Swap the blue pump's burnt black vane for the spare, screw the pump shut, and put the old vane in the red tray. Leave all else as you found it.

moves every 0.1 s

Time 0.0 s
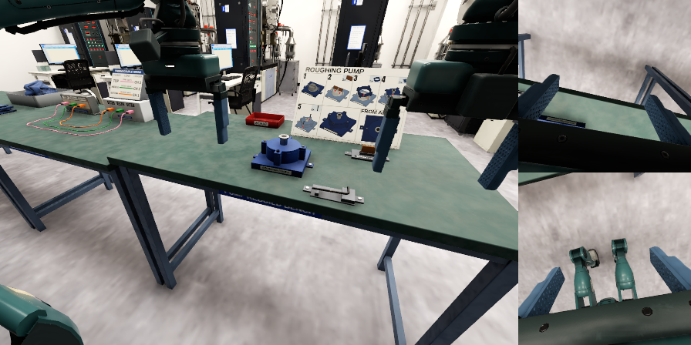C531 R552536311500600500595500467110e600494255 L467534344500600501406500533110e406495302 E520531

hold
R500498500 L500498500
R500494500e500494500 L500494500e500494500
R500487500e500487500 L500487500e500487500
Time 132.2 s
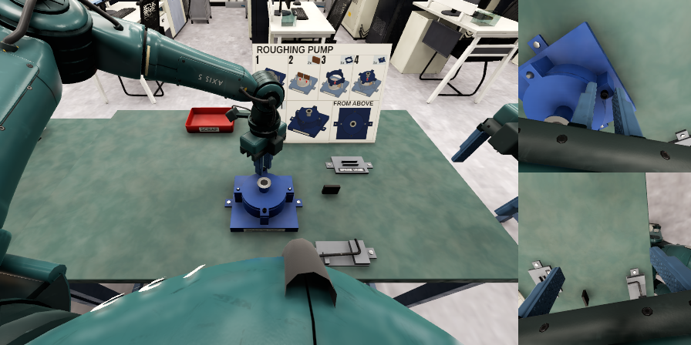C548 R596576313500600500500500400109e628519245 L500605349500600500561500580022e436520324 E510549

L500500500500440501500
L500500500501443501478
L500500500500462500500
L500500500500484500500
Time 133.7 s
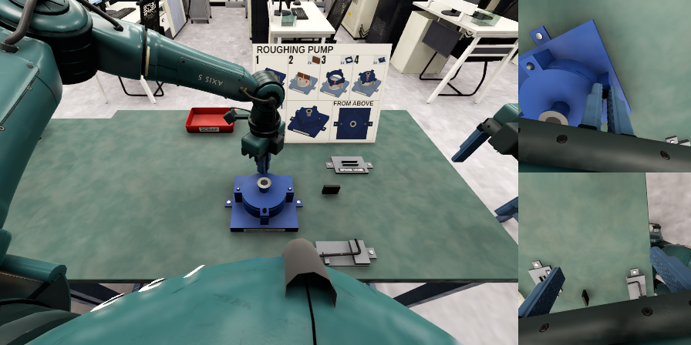C548 R596576313500600500500500400109e628519245 L500605349500600500568500573008e436521324 E510549

L500500500500562499500
L500500500500562499500
L499500500500561499500
L499500500500562499500
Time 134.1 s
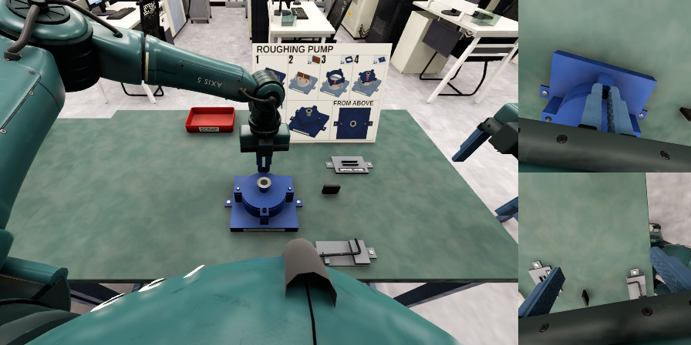C548 R596576313500600500500500400109e628519245 L500604349500600500600500494008e434523325 E510549

L499500500500562499500
L499500500500561499500e499504501
L499500500500561499500
L498500500500562500500
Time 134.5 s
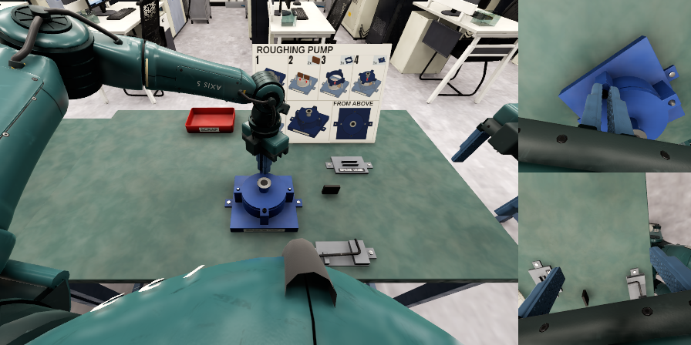C548 R596576313500600500501500400109e628519245 L500605349500600500568500426008e433526325 E510549

L498500500500562500500
L498500500500562499500
L498500500500563499500
L498500501500562500500e499502500
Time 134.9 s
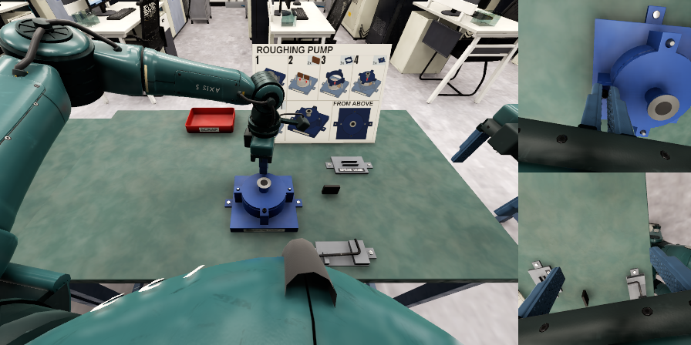C548 R596576313500600500500500400109e628519245 L500605349501600500475500403008e432529326 E510549

L498500501500562500500
L498500501500561500500
L498500501500561499500
L499500501500562499500
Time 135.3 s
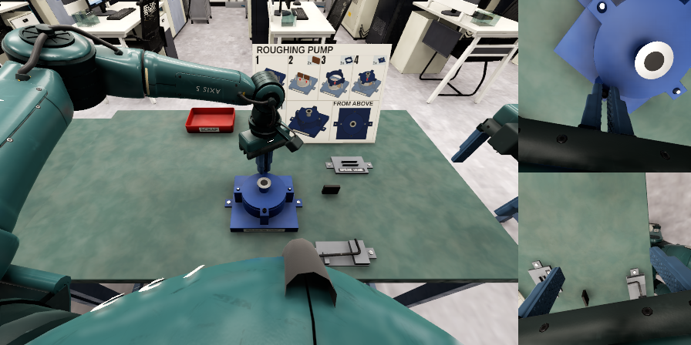C548 R596576313500600500500500400109e628519245 L500605349500600499414500449008e431531326 E510549

L499500501501562499500e499501500
L499500501501561499500
L499500501500561499500
L499500501500561500500
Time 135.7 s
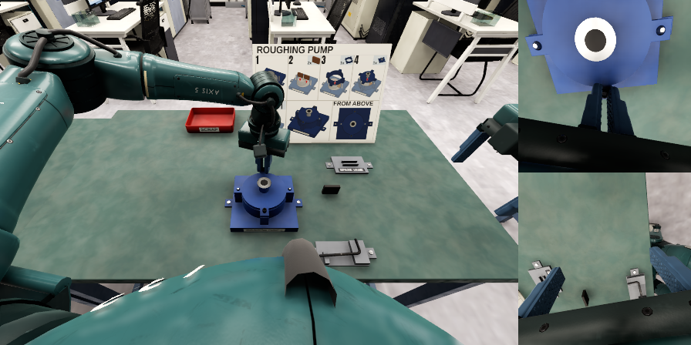C548 R596576313500600500500500400109e628519245 L500605349500600500410500544008e431532326 E510549

L499501501500558500500
L500501501501537500500
L500501501500515500500
hold
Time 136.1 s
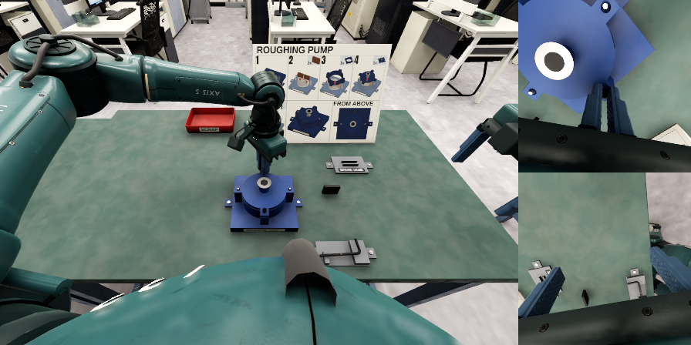C548 R596576313500600500500500400109e628519245 L500605349500600500447500585008e431533326 E510549

L500501501500500500500
L500501501500499500513
L500501501500497500500
L500501500500491500500e501497500
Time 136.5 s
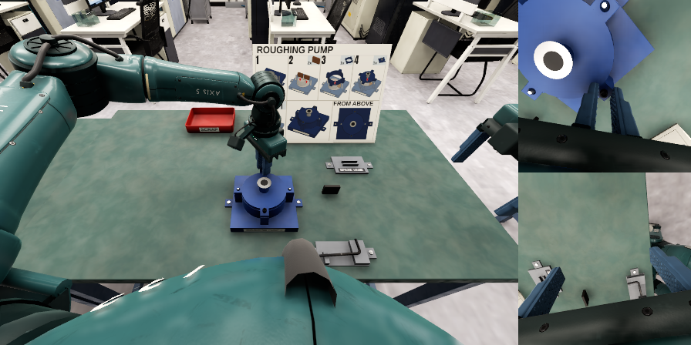C548 R596576313500600500500500400109e628519245 L500605349500600499446500584021e431533326 E510549

L500500500500472500500
L500500500500452500500
L500500500500441501500
L500500500500438501500e502495500
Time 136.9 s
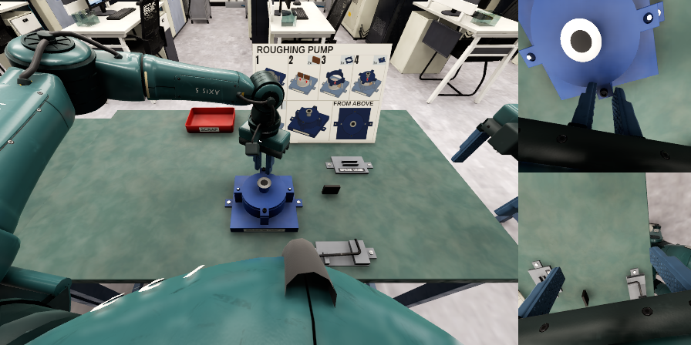C548 R596576313500600500500500400109e628519245 L500605349500600500408500540021e431532326 E510549

L500500500500440501500
L500500500500439501500
L500501499500439501500
L500500500501439501500
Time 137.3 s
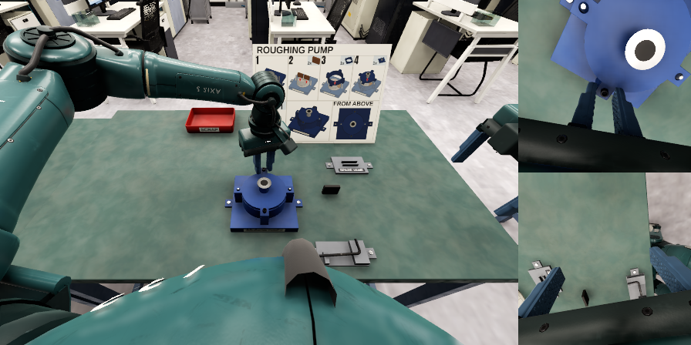C548 R596576313500600500500500400109e628519245 L500605349500600499410499456021e432531326 E510549

L500500500501439501500e501492499
L500500501500439500500
L500500500500438500500
L500500500500438501500
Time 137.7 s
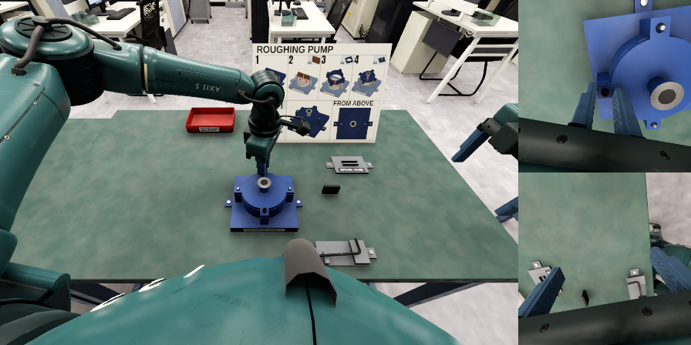C548 R596576313500600500500500400109e628519245 L500605349500600500476500403021e432528325 E510549

L500500500500439501500
L500500500500439501500
L500500500500439501500e503491499
L500500500500439501500
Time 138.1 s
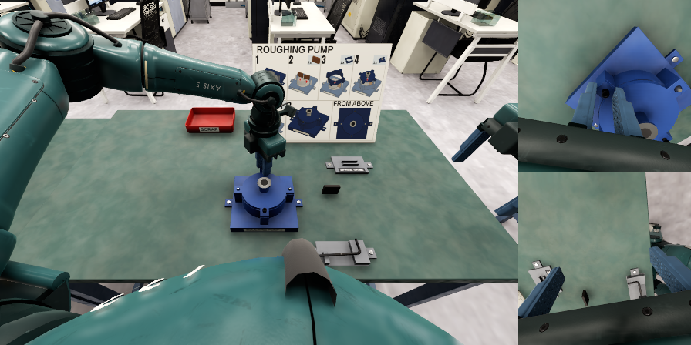C548 R596576313500600500500500400109e628519245 L500605349500600500559500419021e433526325 E510549

L500500500500439501500
L500500500500439501500
L500500500500438501500
L500500500500439501500
